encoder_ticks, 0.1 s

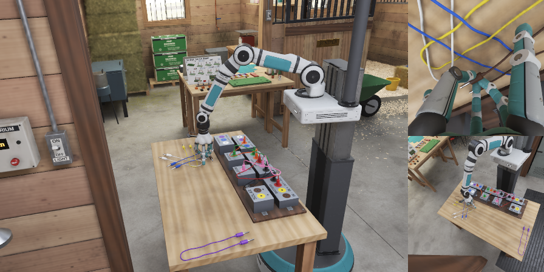R joints 9 66 85 0 28 157, 624 -90 17, 1 0 -100, -97 -24 -1, 10, tips 0 -13 145, 101 -33 140, 7 11 146, -6 11 146, -100 -33 140. Torso joints 882. Base. Camera 627 1520 891, 0 -91 -42, -100 3 -5
2152,2797,3020,2045,2369,3839,10,0,-13,145,101,-33,140,7,11,146,-6,11,146,-100,-33,140,882,0,0,2048

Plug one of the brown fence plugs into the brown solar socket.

2152,2731,3070,2046,2373,3815,17,0,18,121,100,-32,140,-8,-14,125,8,-13,125,-100,-33,140,882,0,0,2048
